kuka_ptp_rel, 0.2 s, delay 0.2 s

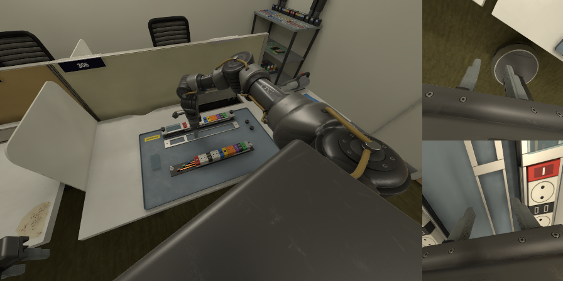R joints 86 25 -115 68 -64 7 -118, 605 -284 65, 0 0 -100, 96 -28 -1, 67. L joints 118 55 -129 139 -68 -1 169, 360 350 207, 0 0 -100, 0 -100 0, 42. Torso joints 739. Base. Head -36 53. Camera 110 -44 687, 49 -36 -80, -59 -81 0

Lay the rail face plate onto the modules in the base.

R: PTP_REL {A1 -0.11, A2 -0.15, A3 -0.10, A4 -0.52, A5 0.11, A6 0.23, A7 -0.29}
L: PTP_REL {A1 -0.05, A2 -0.14, A3 0.03, A4 -0.11, A5 0.03, A6 0.05, A7 0.03}
